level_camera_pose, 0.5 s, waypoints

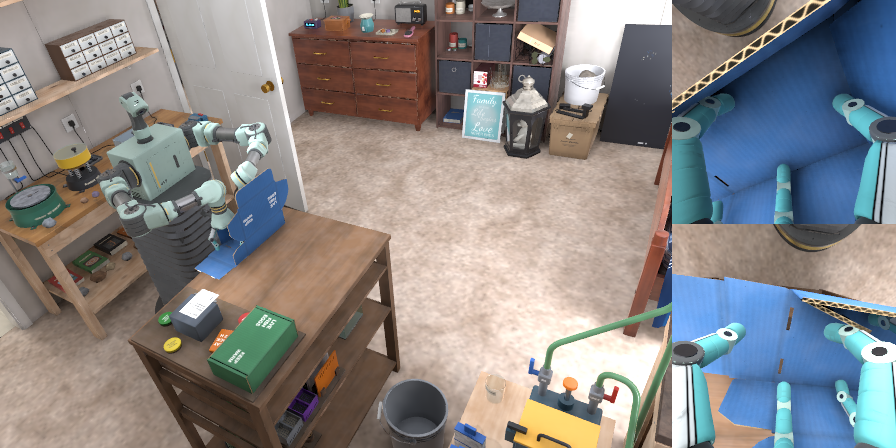R -574 1168 1520, 0 100 1, 82 -1 57, 93, tips 0 -54 147, 47 29 147, -47 27 147. L -488 1196 1631, 0 100 -1, 57 1 82, 115, tips 0 65 147, 57 -33 146, -57 -33 147. Base. Camera 2053, -8 60 80, 99 13 0
R356792630500600501582499557093t500500500i500500500m500500500 L378799658500600499557501582115t500500500i500500500m500500500 B500500500

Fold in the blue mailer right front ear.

R357792631500600501579500561093i501498499m500501500 L378801658500600500557500582115i500500501m500502501
